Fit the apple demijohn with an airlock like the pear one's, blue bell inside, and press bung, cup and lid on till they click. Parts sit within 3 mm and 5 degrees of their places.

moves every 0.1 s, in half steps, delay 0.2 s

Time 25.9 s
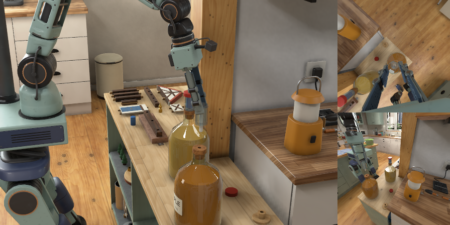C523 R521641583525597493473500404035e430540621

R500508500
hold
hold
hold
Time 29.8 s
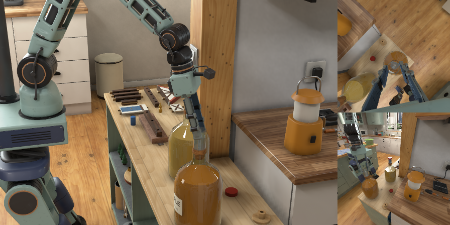C523 R521658582525597493473500404049e437543620

hold
hold
R500474500
R499448503
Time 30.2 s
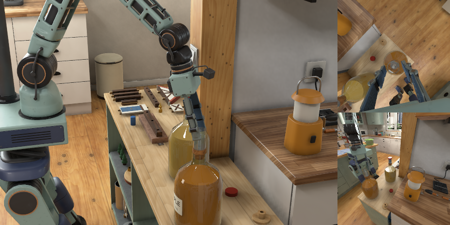C523 R521658583525597493473500404054e437543621

R494446517
R487460535
R478482563
R470500586499498503500
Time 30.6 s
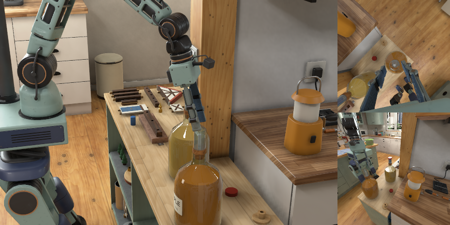C523 R520649585525597493473500404054e430540622

R465514597500494504500
R465524597500492504500
R465528597502492503500
R464526600502492503500
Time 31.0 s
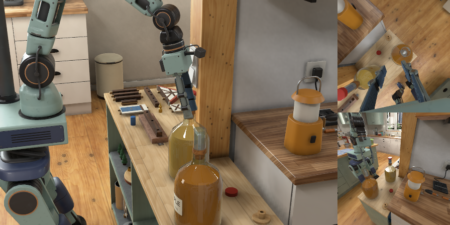C523 R514649601524597493475499403054e423538625

R466526599501492506500
R467528596501492506500
R466530599501490506500
R466530599501490506500
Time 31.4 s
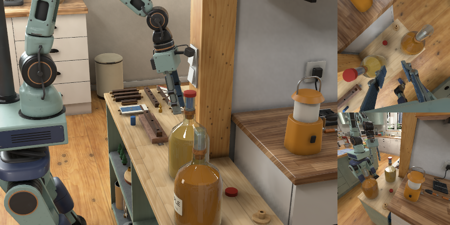C523 R505655625521598495482498402054e418537629

R468530598501490506500
R468530598501488506500
R468530598501488506500
R468530598503490505500
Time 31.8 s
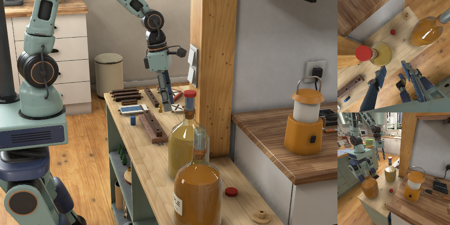C523 R497662647517598496490498401054e419537635

R469532600503490505500
R470530597501488506500e515516547
R469532600501488506500
R471530596501490506500
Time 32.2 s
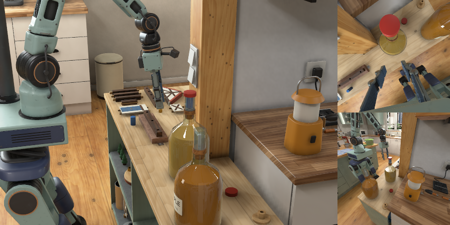C523 R490669669513599497498498400054e423540644

R471532596501490506500
R471532599503488505500
R471532599503488505500
R471532599503490505500
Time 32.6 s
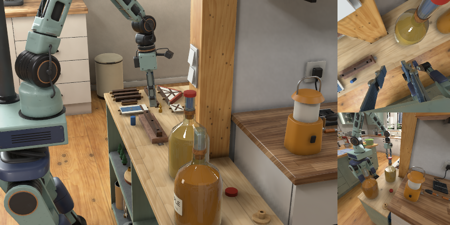C523 R484675687509600498505497400054e426544653

R472534598500490504500
R472534598500490504500
R471534599502490503500
R471534599503490505500
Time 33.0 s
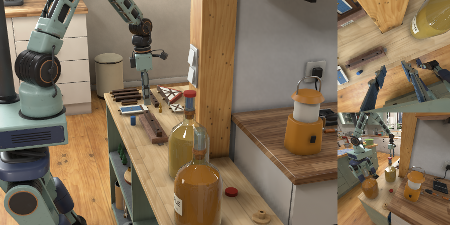C523 R476683712505600498515498401054e429553669

R473536595503492505500
R473538595502492503500
R472538598501492502500
R472538598501494502500
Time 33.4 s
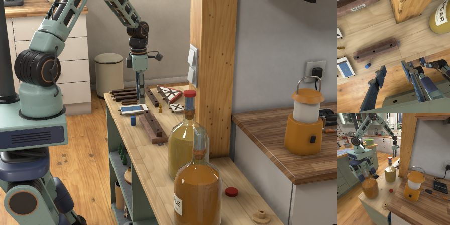C523 R470691733501600499521499402054e431564681

R475542594
R475546590503498501500
R475556585
R481562573
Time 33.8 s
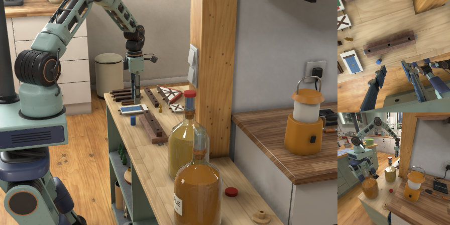C523 R463700755500600499524499403054e430580695

R487564551
R493564532
R496548514
R500532504
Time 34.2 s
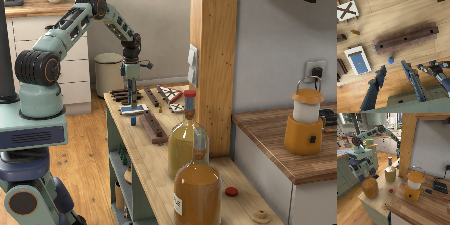C523 R459714768500600499525499403054e429597703

R501518502
R502510499
R501506497
hold
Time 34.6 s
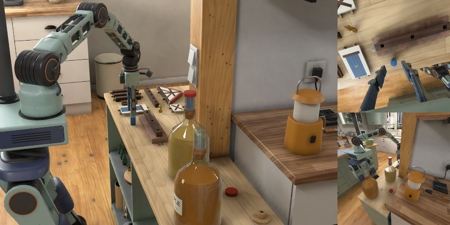C523 R459720770500600500525500403054e430600704

hold
hold
R501512502
R503522501
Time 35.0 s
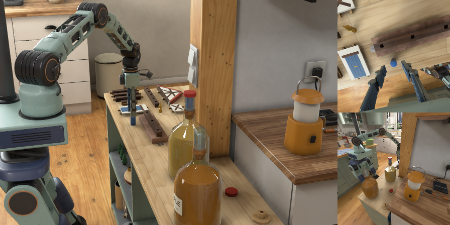C523 R459721769500600500525500403054e430600704

R503522501
R501512502
R500506500
hold
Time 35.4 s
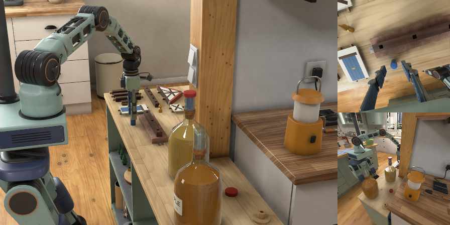C523 R459725770500600500525500403054e430604705

hold
R500500500500500500466
hold
hold
hold
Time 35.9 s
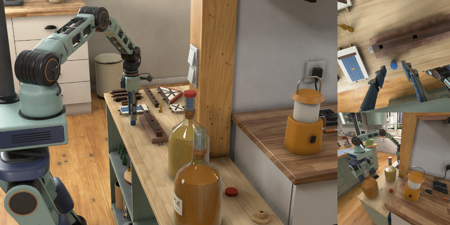C523 R459725770500600500525500403047e430604705

hold
hold
hold
hold
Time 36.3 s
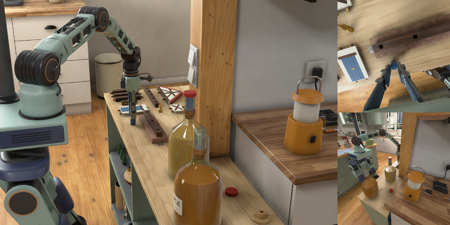C523 R459725770500600500525500403023e430604705

R501472497
R501442490
R504422470
R506420449
R509422431500504500500
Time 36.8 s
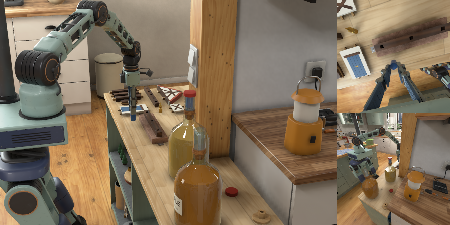C523 R460715767500600500525500403023e430594702

R510432416498506501500
R513442408498506501500
R514450407498508501500
R518452405498510501500
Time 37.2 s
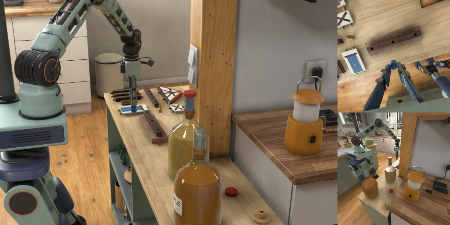C523 R462700749500600501522501402023e430573690

R520452404498508501500
R522454405497508502500
R524454404497510502500
R527456405498510501500
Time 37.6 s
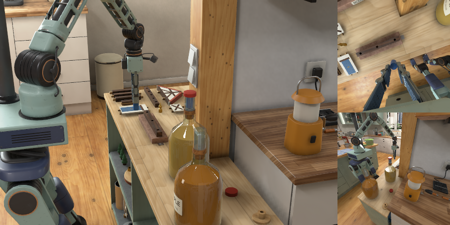C523 R467689728500600501515501401023e430558676

R528456406498510501500
R530458405497510499500
R531458404497512499500
R532458406498512501500
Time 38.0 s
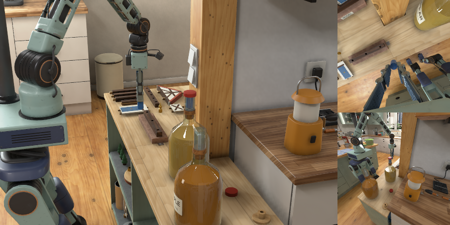C523 R473679707500600501507501400023e428549661

R533456404498510501500
R534458405500510500500
R534458405500512500500
R532460406498512501500
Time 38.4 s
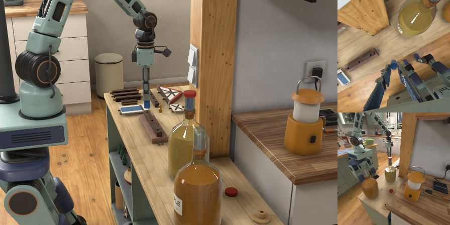C523 R480670686500600501499501400023e425542648

R532460406497510499500
R536460404497510499500
R536460404498510501500
R537460406498510501500
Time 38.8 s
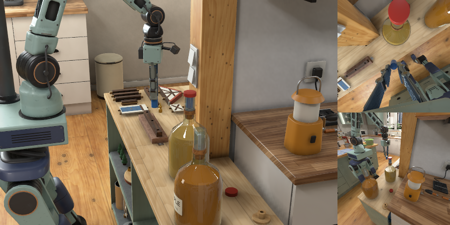C523 R488661665500600501491501400023e422539639

R535460407498510501500
R535462407499510498500
R537462406499510498500
R536462404498508501500
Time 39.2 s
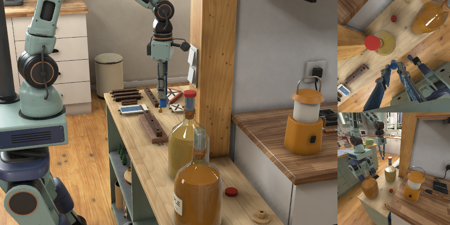C523 R496652645500600501483501401023e421538632

R537462406498508501500
R537464406497508499500
R536464404499508498500
R536464404500506500500
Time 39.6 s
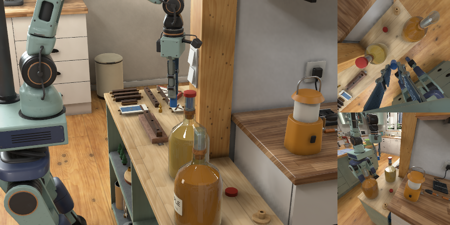C523 R505643624500600500477500403023e424538629

R536466404498504501500
R537468403
R537470406
R534480410499500498500
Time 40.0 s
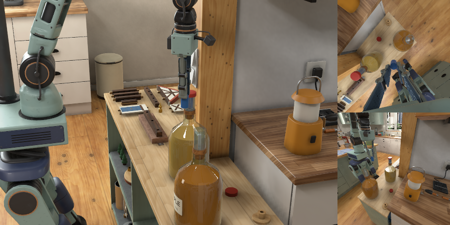C523 R513635602499600500473500404023e432541625

R531492416
R523514439
R516528459
R510530481
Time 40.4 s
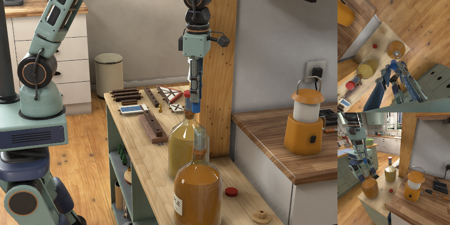C523 R520634585500600501473500404023e442546620

R503522494
R500514500
R498506501
R500502500
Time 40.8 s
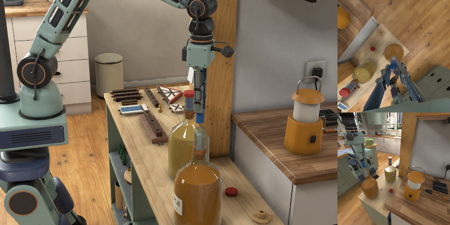C523 R521639582500600500473500404023e444547619

R500500500
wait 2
R500500500
hold
R500502500
R500508500
R500516500
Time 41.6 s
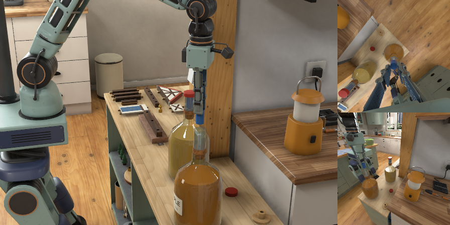C523 R521639582500600500473500404023e444547619

R502528499
R502536499
R500536500e513506507
R500530500
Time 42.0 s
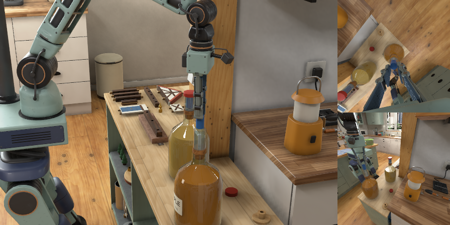C523 R521645582500600500473500404023e446549619

R498526501
R500522500
R500514500
R500510500
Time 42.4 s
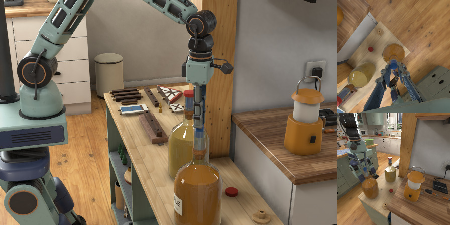C523 R521651582500600500473500404023e448550620

hold
R500502500500500500519
hold
hold
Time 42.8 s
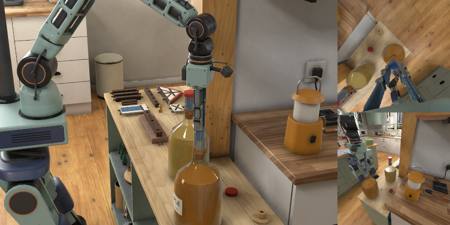C523 R521652582500600500473500404024e448550620

hold
hold
hold
R505478502500500500533
R515458506
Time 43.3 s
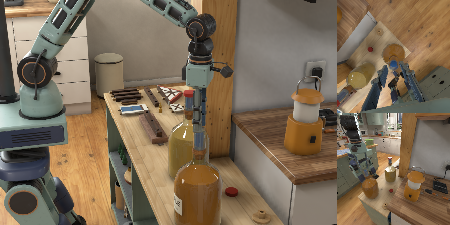C523 R521652582500600500473500404042e448550620

R534460511
R551480517500496500500
R568506526500492500500
R574526534500488500500
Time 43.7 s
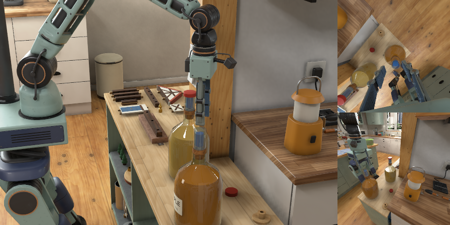C523 R526645584500600500474500404070e451552620

R567548542500484500500
R560566549500482500500
R546576550499482498500
R535582549501482497500
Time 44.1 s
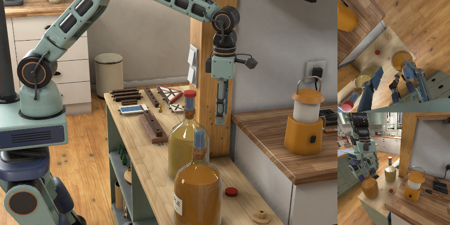C523 R540651591499600500482500402075e460560621

R525584548501480497500
R519586547501478497500
R515588547500480500500
R513590548500480500500
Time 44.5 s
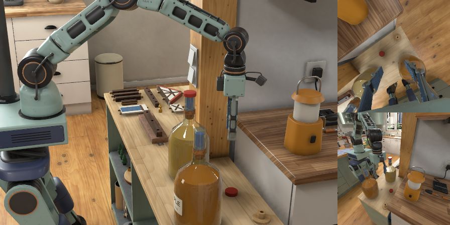C523 R548671604500600500499500400075e470571625

R514590545499480498500
R511590544501482497500
R510592543502484499500
R508592539500486500500
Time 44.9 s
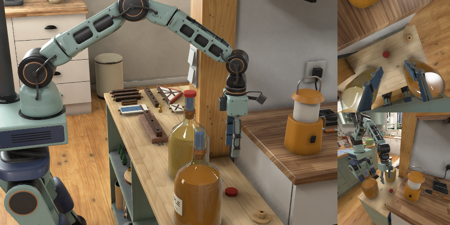C523 R551689613499600500513500401075e475578628

R509594532499490498500
R506592527501492497500
R504584516
R504568507
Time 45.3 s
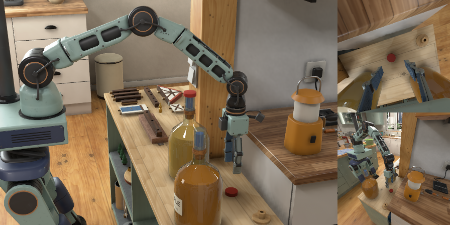C523 R553712622500600500524500403075e482594631

R500550504500500500500
R498532501e507524508
R500518500
R500510500
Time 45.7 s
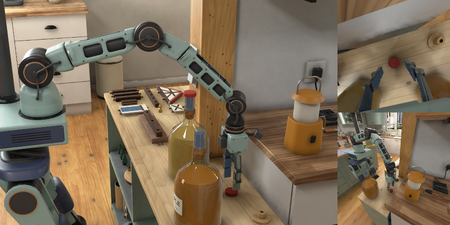C523 R553726624499600500525500403075e484603632

R500506500
hold
hold
hold
